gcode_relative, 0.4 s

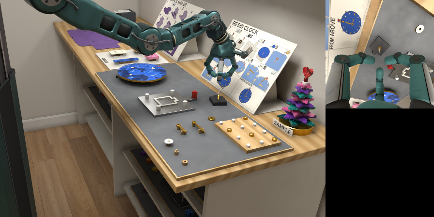R 636 299 953, 0 1 -100, -96 -28 0, 26, tips 0 -21 137, 18 11 136, -18 11 136. Base. Camera 320 -984 1467, 7 89 -45, 100 -6 4

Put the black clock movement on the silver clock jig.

G91 G1 X-0.1 Y0.0 Z-12.9 A0.0 B0.0 C0.0 S25.9
